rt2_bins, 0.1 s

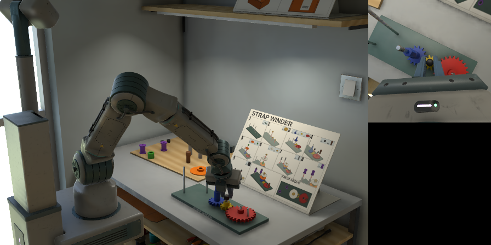R 425 -259 76, 43 27 -86, 53 -85 0, 17. Base. Camera -577 -1307 793, 59 75 -30, 79 -62 -1

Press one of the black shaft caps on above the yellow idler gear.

0 129 128 124 128 128 128 255 128 128 128
